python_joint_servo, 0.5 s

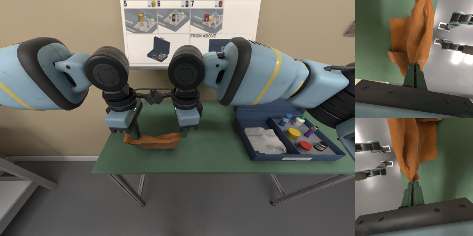R joints 130 17 -86 100 100 -95 -16, 460 -19 154, -1 0 -100, 99 17 -1, 2. L joints 134 36 -90 113 103 -93 -17, 452 133 154, -2 0 -100, -100 7 2, 2. Torso joints 341. Base. Head 0 44. Camera 218 0 455, 72 0 -69, 0 -100 0
right.servo_j([2.270, 0.292, -1.506, 1.742, 1.738, -1.656, -0.276])
right.gripper.move(0.002)
left.servo_j([2.330, 0.635, -1.573, 1.964, 1.791, -1.618, -0.305])
left.gripper.move(0.002)
torso.move(0.341)
base.move(0.000, 0.000, 0.000)
head.move(0.002, 0.768)

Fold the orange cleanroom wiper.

right.servo_j([2.427, 0.347, -1.407, 1.846, 1.945, -1.764, -0.042])
right.gripper.move(0.003)
left.servo_j([2.489, 0.581, -1.478, 1.981, 1.996, -1.735, -0.150])
left.gripper.move(0.003)
torso.move(0.342)
head.move(0.001, 0.767)
